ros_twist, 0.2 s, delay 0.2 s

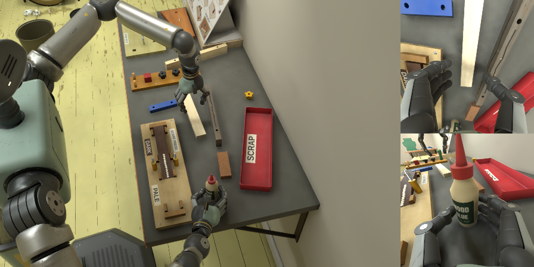R 538 -121 35, 49 83 -27, 86 -51 0, 40, tips 0 -30 145, 23 27 147, 0 28 146, -23 27 147. L 589 247 104, -1 1 -100, 100 -3 -1, 59, tips 0 39 145, 23 -37 147, 0 -37 147, -23 -37 147. Base. Camera 340 -758 1132, 17 63 -76, 95 -31 -5

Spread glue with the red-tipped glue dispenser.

right_twist: {linear: {x: -0.011, y: -0.013, z: 0.008}, angular: {x: 0.00, y: 0.00, z: 0.00}}
right_gripper: {position: 0.055}
right_thumb: {thumb_x: 0.000, thumb_y: -0.035, thumb_z: 0.000}
right_index: {index_x: 0.000, index_y: 0.039, index_z: 0.000}
right_middle: {middle_x: 0.000, middle_y: 0.036, middle_z: 0.000}
right_ring: {ring_x: 0.000, ring_y: 0.038, ring_z: 0.000}
left_twist: {linear: {x: 0.000, y: -0.001, z: -0.053}, angular: {x: 0.00, y: 0.00, z: 0.00}}
left_gripper: {position: 0.060}
left_thumb: {thumb_x: 0.000, thumb_y: 0.000, thumb_z: 0.000}
left_index: {index_x: 0.000, index_y: 0.000, index_z: 0.000}
left_middle: {middle_x: 0.000, middle_y: 0.000, middle_z: 0.000}
left_ring: {ring_x: 0.000, ring_y: 0.000, ring_z: 0.000}
cmd_vel: {linear: {x: 0.000, y: 0.000}, angular: {z: 0.00}}
